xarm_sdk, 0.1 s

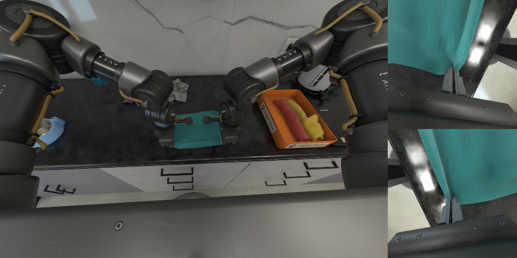R 391 -147 14, 0 0 -100, 100 0 0, 3. L 391 80 14, 0 -1 -100, -100 0 0, 3. Base. Head -3 56. Camera 120 -4 521, 56 -3 -83, -5 -100 0
right.set_servo_cartesian([391.5, -146.6, 13.5, 179.8, -0.1, 89.8])
right.set_gripper_position(22)
left.set_servo_cartesian([390.5, 80.4, 13.7, 179.8, -0.4, -90.1])
left.set_gripper_position(22)
base.move(0.0, 0.0, 0.0)
head.move(-3.1, 56.1)

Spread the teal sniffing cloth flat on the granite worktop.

right.set_servo_cartesian([390.7, -147.5, 16.4, 180.3, 0.4, 89.8])
right.set_gripper_position(41)
left.set_servo_cartesian([390.7, 81.3, 17.5, 179.7, -0.2, -90.1])
left.set_gripper_position(44)
